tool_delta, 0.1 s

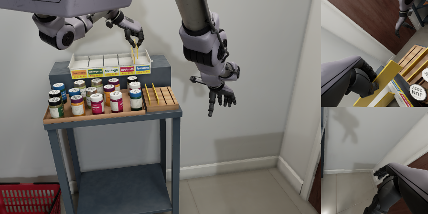R 226 557 1072, 0 100 0, 59 0 81, 96, tips 15 -12 123, 26 105 124, 5 106 125, -16 106 122, -40 102 103. L -122 350 1323, 5 96 27, -99 8 -10, 0, tips 14 -42 123, 21 -54 125, 5 -54 124, -12 -43 56, -28 -40 51. Base. Camera 1365, -1 45 89, 100 2 0

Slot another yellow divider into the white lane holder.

R500500500500500500500 L465543517499500497500t506464478i498520490m500518490r500500500l500501501 B500500500
